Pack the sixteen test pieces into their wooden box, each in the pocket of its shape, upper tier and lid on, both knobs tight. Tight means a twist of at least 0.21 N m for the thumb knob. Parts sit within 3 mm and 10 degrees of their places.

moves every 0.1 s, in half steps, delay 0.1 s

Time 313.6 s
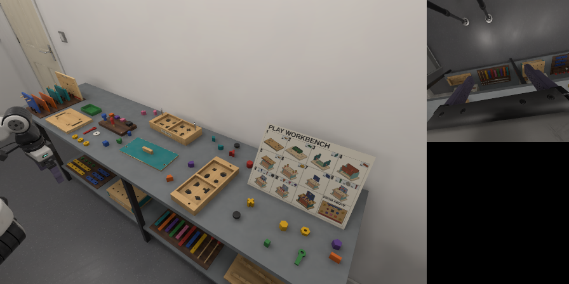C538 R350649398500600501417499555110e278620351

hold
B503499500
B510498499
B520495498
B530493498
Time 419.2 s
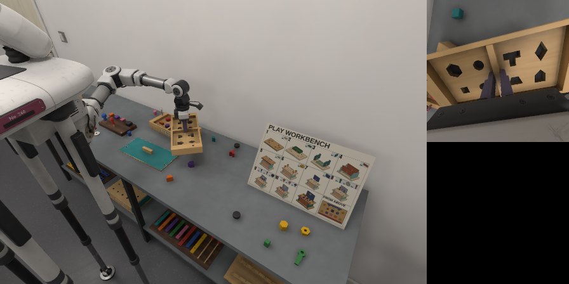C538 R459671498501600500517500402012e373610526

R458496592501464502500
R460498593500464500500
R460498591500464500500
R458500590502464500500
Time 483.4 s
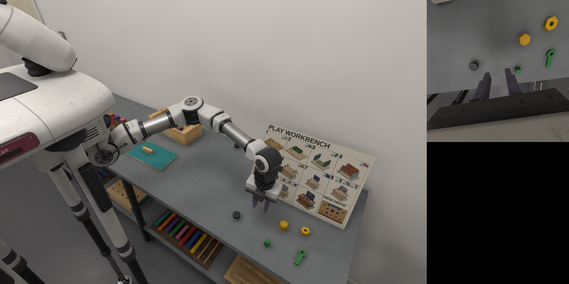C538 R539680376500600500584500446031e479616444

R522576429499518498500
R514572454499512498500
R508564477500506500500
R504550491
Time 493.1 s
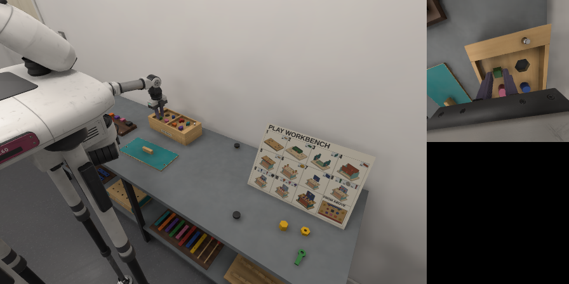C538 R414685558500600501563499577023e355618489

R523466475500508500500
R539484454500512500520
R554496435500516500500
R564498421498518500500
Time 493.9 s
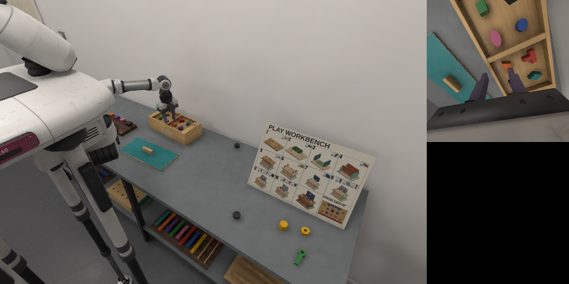C538 R437681530500600501580499560043e357613489

R569500415500520500500e531498514
R571498415498520500500
R571500415498522500500
R570500413498522500500
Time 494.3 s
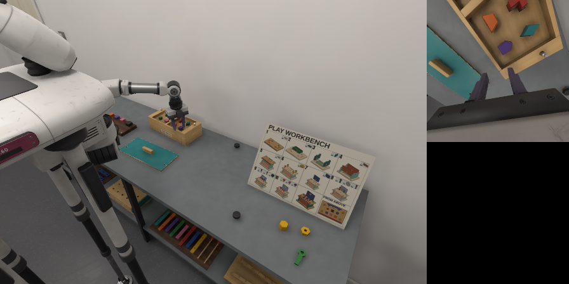C538 R450681514500600501587499549043e362612491

R570500413498520500500
R571500415500520500500
R571500415500522500500
R569500415498522500500
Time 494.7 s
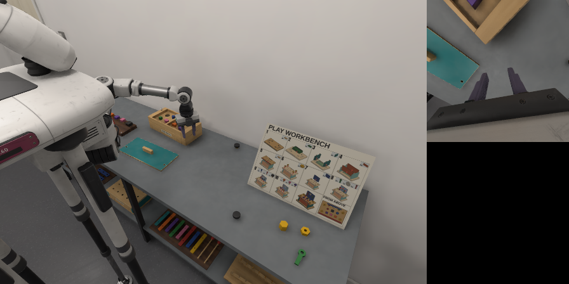C538 R466681495500600501594500534043e374611495

R569500415498522500500
R571500415500522500500
R571500415500520500500
R571500415500520500500
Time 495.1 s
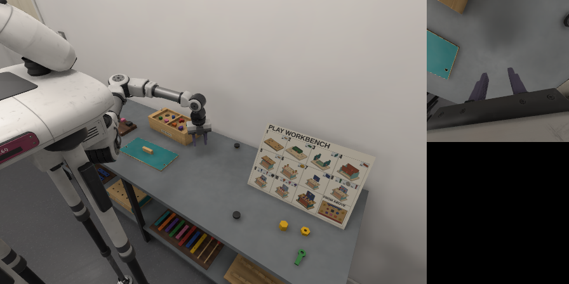C538 R481681476500600501598500518043e391610497

R571500417500520500500e596510496
R571500417498522500500
R571500415498522500500
R569500415500522498500
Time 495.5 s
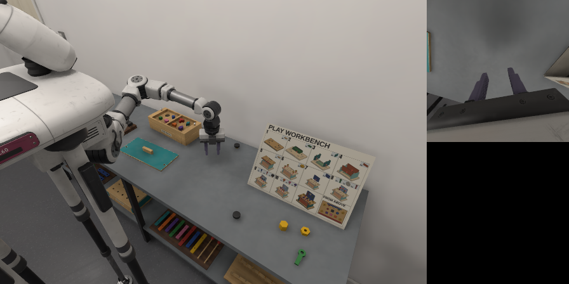C538 R499681455499600500600501500043e418612495

R569500415500520498500
R571500415500520500500
R571500415500522500500
R571500415500522500500
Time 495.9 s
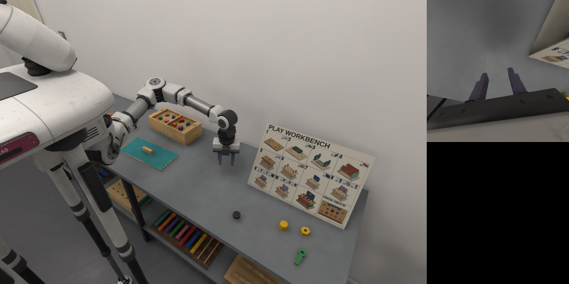C538 R514681436499600500599501484043e440612487

R571500415499520498500
R571500415499520498500
R571500415500522498500
R573500416500522498500
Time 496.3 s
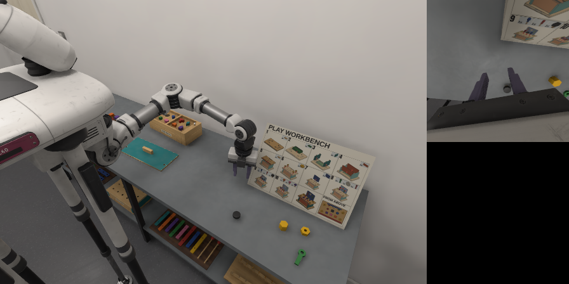C538 R527681420500600500596500471043e454614477

R573502416500522498500
R571502415500522500500
R571502415500520500500
R573506416499520498500
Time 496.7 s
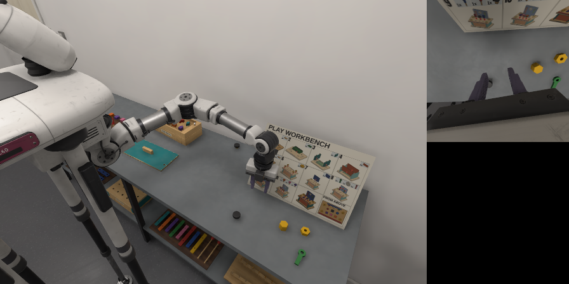C538 R545681399499600500589501454043e474617454

R570520419499520498500
R567538422500520498500
R558556434500518498500
R544566449500514498500
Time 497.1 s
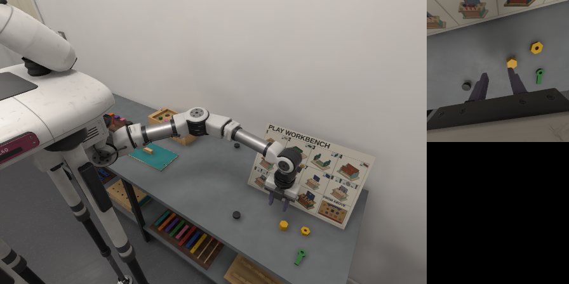C538 R557687383499600500582501442043e482622437

R529566468501508496500
R517560484
R507546496
R502532500
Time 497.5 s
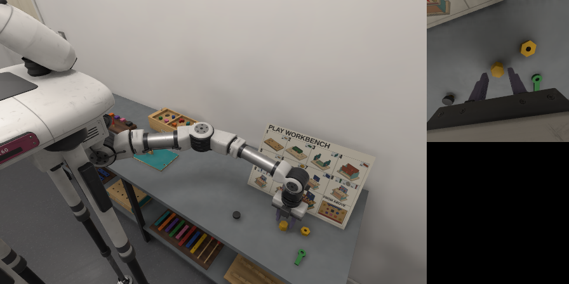C538 R563700377500600500579500438043e486631424

R501520502498500500500
hold
R500502500
hold
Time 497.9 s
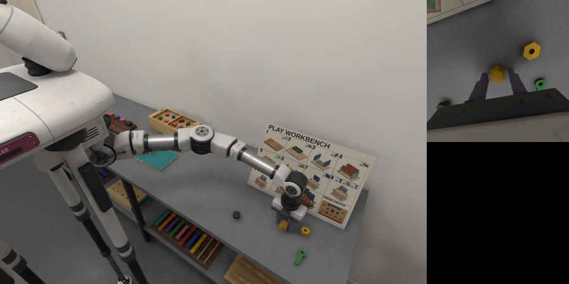C538 R563704377500600499579500438043e486633423

R500500500
hold
hold
hold
R500500500500500500477
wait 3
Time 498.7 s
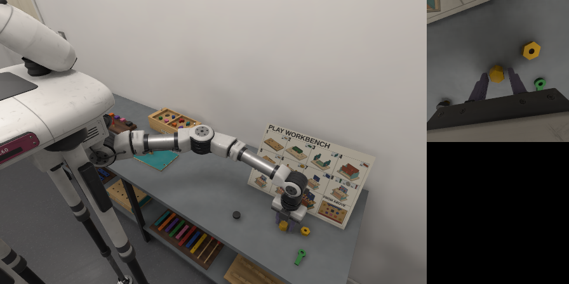C538 R563704377500600499579499438030e486633423

hold
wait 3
R500490500500500500490
R500478500
R500450502
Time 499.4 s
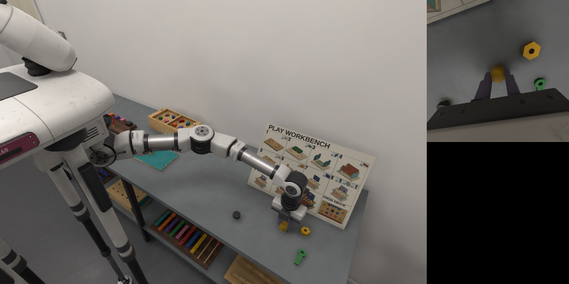C538 R563703377500600499579500438027e486633423

R496426507
R484410521500498500500
R472412538500494500500
R456430561500490502500
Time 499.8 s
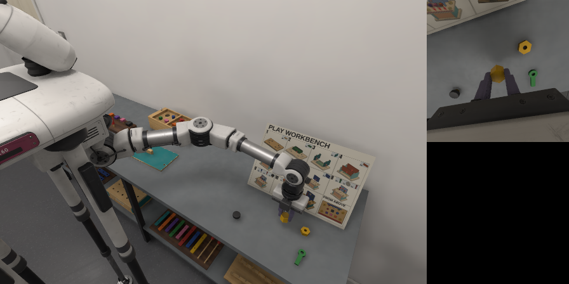C538 R561689379501600499579499439027e485625428

R443452578501488502500
R435474586500486502500
R432488590500486502500e447490604
R431498592500486502500e442494597
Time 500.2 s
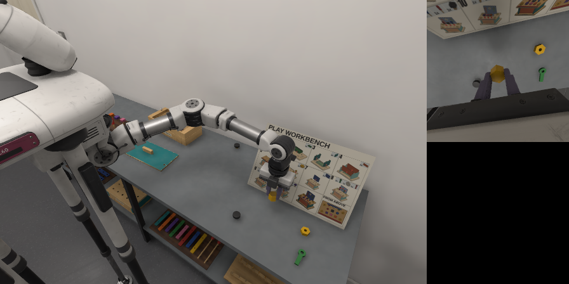C538 R550677394501600500584499446027e477616448

R432502590500486502500
R432502590500486502500
R431500592500486502500
R431500592500486502500
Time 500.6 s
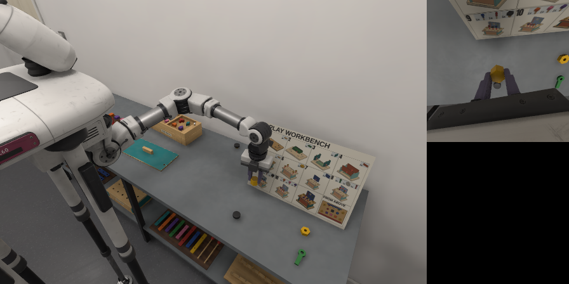C538 R536677414501600500589499455027e463614469

R434502590500486502500
R434502590500486502500
R434500590500486502500
R432498590500486500500e411502549
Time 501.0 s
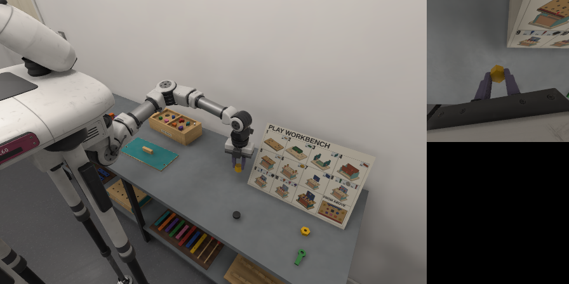C538 R521677434501600500593499464027e445612483

R432500590500486500500
R434502590500486502500
R435500591500486502500
R434498590500486500500
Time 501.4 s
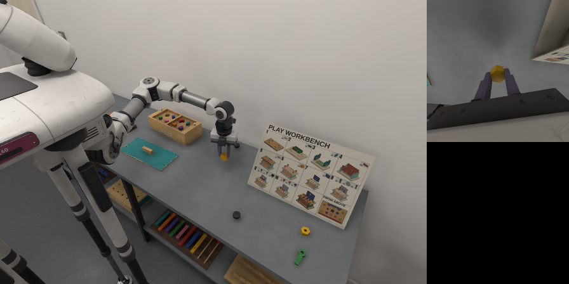C538 R505677456500600499597499476027e420612495

R434498590502486500500
R434500588502486500500
R434502588500486500500
R434500590500486500500
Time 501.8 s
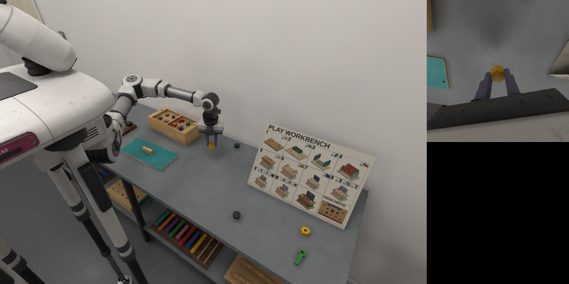C538 R492677474501600500599499485027e404611497

R434500590500486502500
R435500591500486502500e431508497
R435500591500486500500e431512495
R434500590502486500500
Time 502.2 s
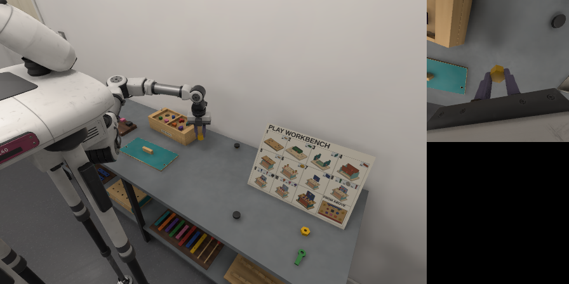C538 R476677496500600499600500497027e383613497

R434500590502486500500
R434500588500486500500
R434500590500486500500
R434500590502486500500
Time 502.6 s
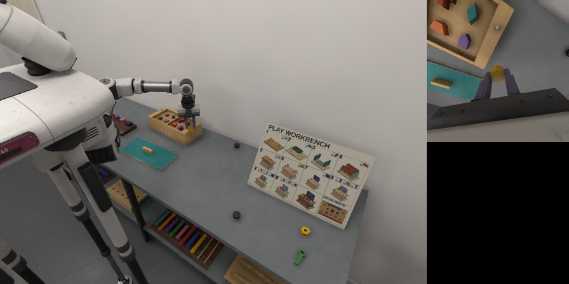C538 R461677516501600500600500507027e372614495

R435500591502486500500
R435502591500486500500
R434502590500486500500
R434500590502486500500
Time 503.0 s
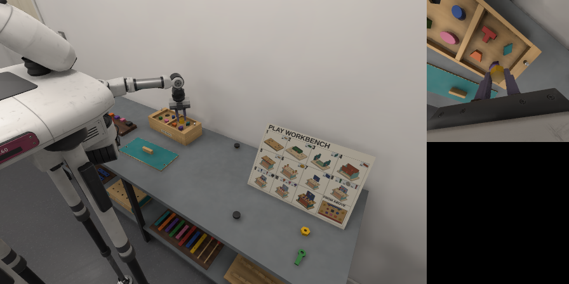C538 R449677533501600500599499517027e367615494

R434500590502486500500
R434502590502486500500
R436506589502486500500
R442510580502488500500
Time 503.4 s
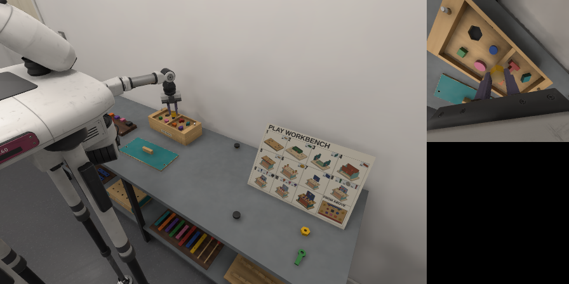C538 R434677553501600500596499527027e366616493

R452512566502490500500
R467510547502492500500
R480506530
R492504515
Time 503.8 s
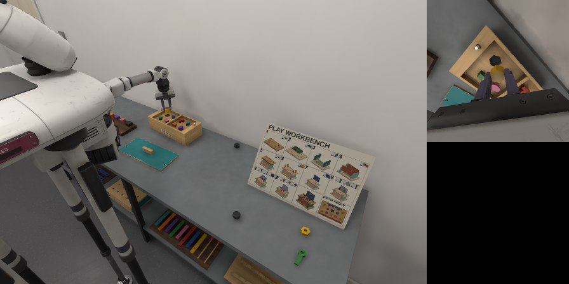C538 R423679568501600500594499535027e369620495

R499502504
hold
R500500500
hold
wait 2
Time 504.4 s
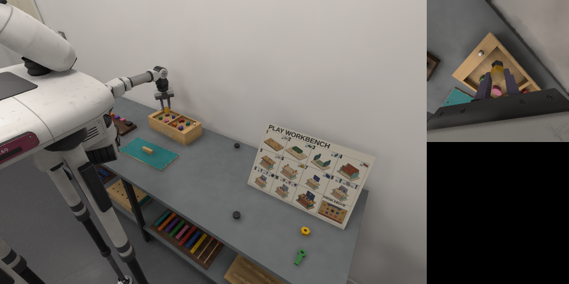C538 R423680569501600500594499535027e370620495

R500506500500498500500
R500512500
R500520500
R500526500
R500530500
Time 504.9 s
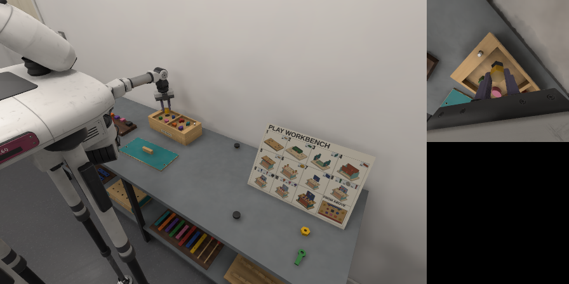C538 R423682569501600500593499536027e370621495

R500530500
R500526500
R500518500
R500510500
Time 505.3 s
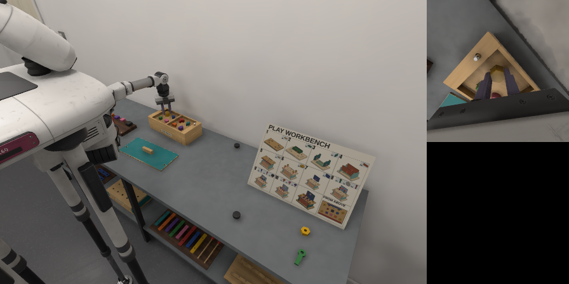C538 R422689569501600500593499536027e370624495

R500506500
hold
hold
R500502500498500500515
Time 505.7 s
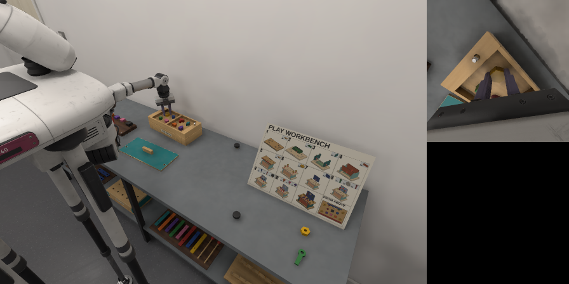C538 R422690569501600501593499536027e370625496

R500502500498500500507
hold
hold
hold
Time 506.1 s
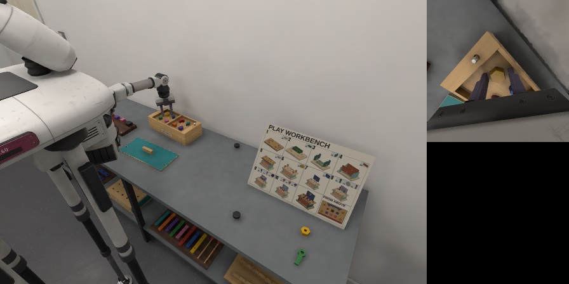C538 R422690569501600500593499536042e370625496

hold
hold
hold
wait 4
R500488500
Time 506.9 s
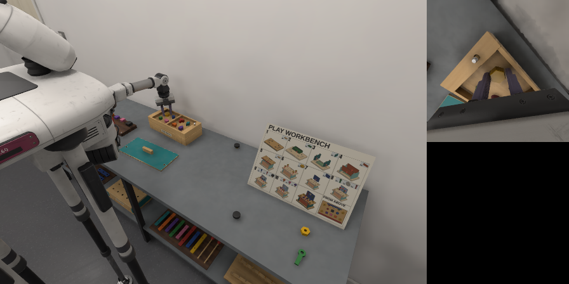C538 R422690569501600500593499536034e370625496

R500474500
R499460498500504500500
R498456493500512500500
R497470481500530500500
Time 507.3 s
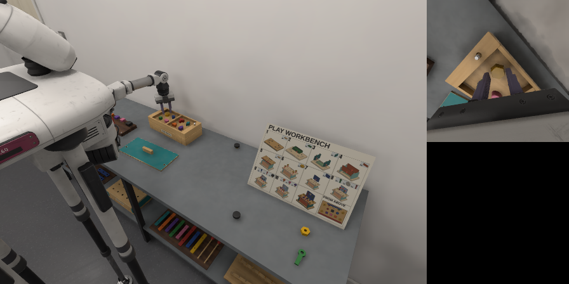C538 R422685569501600500594499535034e370622495

R493486469500550500540
R488496458500568500540
R488500449500580500540e450504479
R487502445500586500540
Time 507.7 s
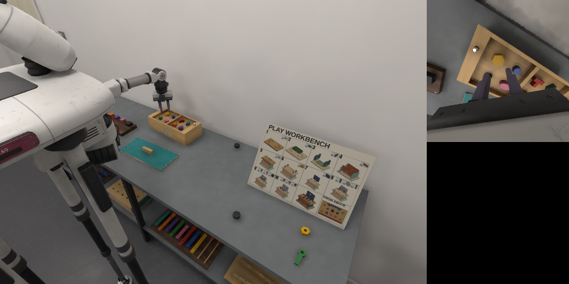C538 R421681563500600500600500500034e363620493

R487502445500588500540
R487500445500588500533
R487500445498588500500
R487500445498588500500
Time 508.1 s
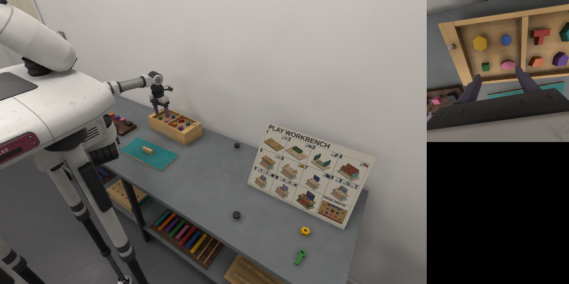C538 R418681551500600501579501439080e352620488

R487500445498588500500
R487500445498588500500
R487500445500588500500
R487500445500588500500
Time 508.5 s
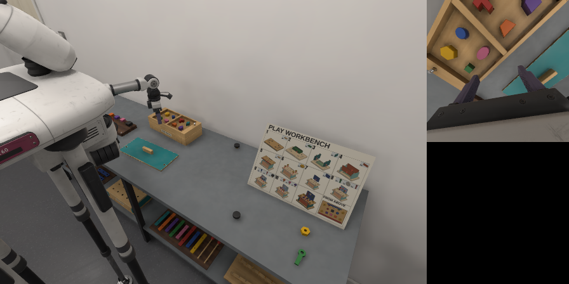C538 R415681539500600501524501403084e344620482

R487500445498588500500
R487500447498588500500
R487500447500588500500
R487500445500586502500e470512474
